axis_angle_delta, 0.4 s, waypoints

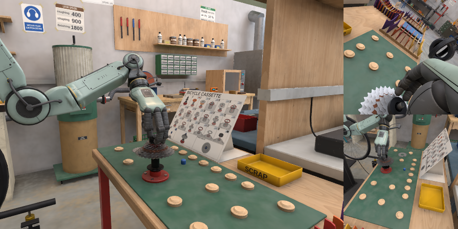R 597 61 143, 1 0 -100, 26 -96 0, 45, tips 19 24 149, 31 88 150, 8 89 150, -13 49 79. Base. Camera 456 -625 340, 27 95 -18, 96 -28 0

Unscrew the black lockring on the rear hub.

position: -0.1 0.0 0.0; rotation: -0.23 0.58 -0.79 0.9; gripper: 1.9; thumb: 0.1 1.0 -0.1; index: 0.0 -0.7 0.0; middle: 0.0 -0.9 0.0; ring: 0.0 0.0 -0.1
